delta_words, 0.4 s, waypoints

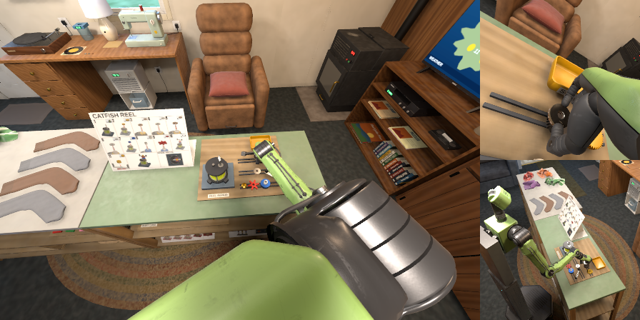R 94 720 506, 0 100 0, 13 0 99, 19, tips 17 23 107, 17 69 108, 6 45 63, -10 42 56. Base. Head -31 56. Camera 759, 0 83 56, 100 0 0

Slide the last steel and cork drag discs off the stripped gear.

R left 46 down 9 near 1 ccw 8 close 15t500506498i501493498m500500500r500500500 B500500500 E500500
